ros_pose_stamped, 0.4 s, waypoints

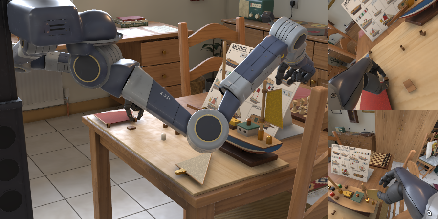R 609 -293 294, 7 56 -83, 100 -3 6, 18, tips 15 30 124, 24 63 126, 6 63 125, -10 40 66, -22 39 60. L 455 308 29, 0 0 -100, -100 0 0, 5, tips 15 -32 124, 15 -62 125, 6 -44 74, -10 -40 66, -21 -40 59. Base. Camera -359 -1230 651, 50 81 -32, 85 -52 -1
right_pose: {position: {x: 0.6087, y: -0.2934, z: 0.2935}, orientation: {x: -0.680, y: -0.671, z: -0.231, w: 0.183}}
right_gripper: {position: 0.0177}
right_thumb: {thumb_x: 0.0149, thumb_y: 0.0304, thumb_z: 0.1245}
right_index: {index_x: 0.0240, index_y: 0.0630, index_z: 0.1256}
right_middle: {middle_x: 0.0062, middle_y: 0.0632, middle_z: 0.1254}
right_ring: {ring_x: -0.0098, ring_y: 0.0401, ring_z: 0.0660}
right_little: {little_x: -0.0216, little_y: 0.0391, little_z: 0.0595}
left_pose: {position: {x: 0.4551, y: 0.3081, z: 0.0291}, orientation: {x: -0.705, y: 0.709, z: 0.000, w: 0.002}}
left_gripper: {position: 0.0053}
left_thumb: {thumb_x: 0.0154, thumb_y: -0.0323, thumb_z: 0.1242}
left_index: {index_x: 0.0155, index_y: -0.0616, index_z: 0.1251}
left_middle: {middle_x: 0.0065, middle_y: -0.0435, middle_z: 0.0736}
left_ring: {ring_x: -0.0100, ring_y: -0.0402, ring_z: 0.0657}
left_little: {little_x: -0.0212, little_y: -0.0396, little_z: 0.0594}
base: {forward: 0.0000, left: 0.0000, turn_left: 0.000}

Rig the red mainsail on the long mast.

right_pose: {position: {x: 0.6087, y: -0.2935, z: 0.2935}, orientation: {x: -0.680, y: -0.671, z: -0.231, w: 0.183}}
right_gripper: {position: 0.0178}
right_thumb: {thumb_x: 0.0149, thumb_y: 0.0302, thumb_z: 0.1245}
right_index: {index_x: 0.0240, index_y: 0.0638, index_z: 0.1255}
right_middle: {middle_x: 0.0061, middle_y: 0.0637, middle_z: 0.1254}
right_ring: {ring_x: -0.0099, ring_y: 0.0400, ring_z: 0.0660}
right_little: {little_x: -0.0214, little_y: 0.0390, little_z: 0.0593}
left_pose: {position: {x: 0.4552, y: 0.3086, z: 0.0265}, orientation: {x: -0.706, y: 0.709, z: 0.000, w: 0.002}}
left_gripper: {position: 0.0004}
left_thumb: {thumb_x: 0.0153, thumb_y: -0.0361, thumb_z: 0.1246}
left_index: {index_x: 0.0156, index_y: -0.0578, index_z: 0.1255}
left_middle: {middle_x: 0.0057, middle_y: -0.0435, middle_z: 0.0741}
left_ring: {ring_x: -0.0100, ring_y: -0.0402, ring_z: 0.0669}
left_little: {little_x: -0.0209, little_y: -0.0397, little_z: 0.0594}
